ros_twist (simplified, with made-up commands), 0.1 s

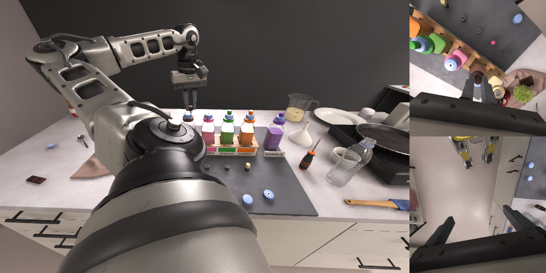R 340 -72 380, 0 0 -100, 0 100 0, 110. L 150 565 238, 0 0 -100, -100 -8 0, 15. Base. Head 74 37. Camera 64 83 463, 22 77 -60, 96 -28 0

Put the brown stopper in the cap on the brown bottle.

right_twist: {linear: {x: 0.000, y: 0.000, z: 0.000}, angular: {x: 0.00, y: 0.00, z: 0.00}}
right_gripper: {position: 0.110}
left_twist: {linear: {x: -0.018, y: 0.058, z: 0.008}, angular: {x: 0.00, y: 0.08, z: 0.29}}
left_gripper: {position: 0.000}
cmd_vel: {linear: {x: 0.000, y: 0.000}, angular: {z: 0.00}}
head: {pan: 0.00, tilt: 0.00}
